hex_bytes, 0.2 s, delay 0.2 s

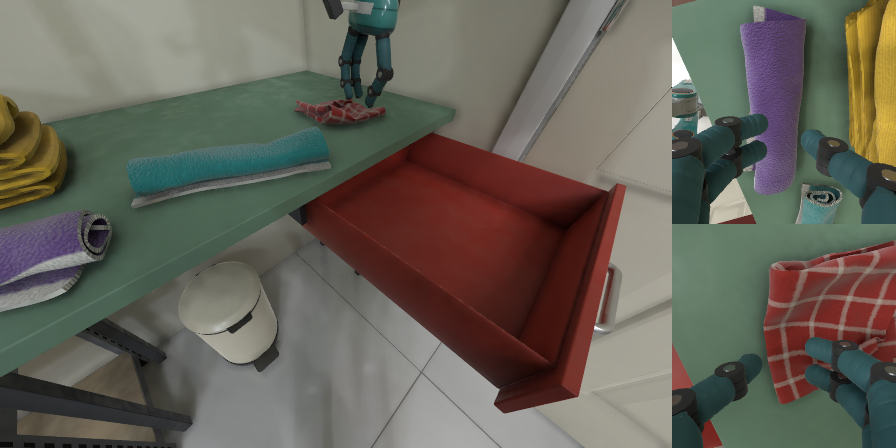R 49 128 476, -7 100 1, -53 -5 85, 32, tips 0 -25 145, 12 24 147, -12 24 146. L -365 42 79, -5 100 9, -45 -10 89, 25, tips 0 22 145, 12 -20 146, -12 -20 147. Base. Head -18 45. Camera 1040, 0 71 71, 100 0 0

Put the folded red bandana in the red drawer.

8057F48168017F67D3BFC800800800800800800800800800800800800800800800CE9800800800800800800800800800800800800800800
